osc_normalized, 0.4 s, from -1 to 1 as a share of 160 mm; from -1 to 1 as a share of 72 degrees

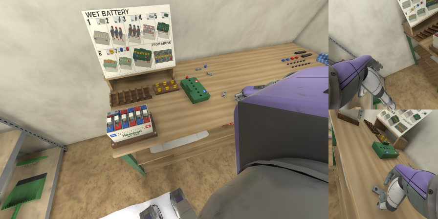R 282 -616 873, 0 0 -100, 90 43 0, 15, tips 18 26 106, 17 68 108, 6 43 74, -10 41 66. L 331 398 1095, 0 0 -100, -100 0 0, 96, tips 15 12 123, 21 -106 124, 4 -106 125, -13 -107 122. Base. Head -27 53. Camera 122 -34 1369, 53 -28 -80, -46 -89 0

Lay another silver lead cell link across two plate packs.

[0.000, 0.006, -0.161, 0.000, 0.000, -0.007, 0.68, 0.000, 0.000, 0.000, 0.000, 0.000, 0.000, 0.000, 0.000, 0.000, 0.000, 0.000, 0.000, 0.000, 0.000, 0.000, 0.000, 0.000, 0.000, -1.00, 0.000, 0.000, 0.000, 0.000, 0.000, 0.000, 0.000, 0.000, 0.000, 0.000, 0.000, 0.000, 0.000, 0.000, 0.000, 0.000, 0.000]
